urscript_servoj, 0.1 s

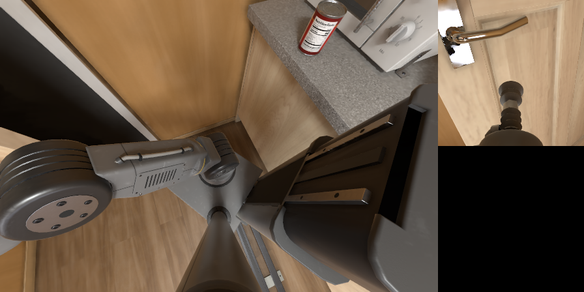R joints -61 39 20 53 -100 104 -94, 422 465 1063, 90 -44 -5, 44 89 -10, 40. Torso joints 218. Base. Camera -28 106 1248, 21 -30 -93, -81 -58 0
servoj([-1.0725, 0.6871, 0.3552, 0.9290, -1.7418, 1.8126, -1.6482])
rq_move(0)
set_torso([0.218])
set_base([0.000, 0.000, 0.0000])

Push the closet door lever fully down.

servoj([-1.0696, 0.6815, 0.3563, 0.9382, -1.7421, 1.8097, -1.6435])
set_base([0.000, 0.000, -0.0002])
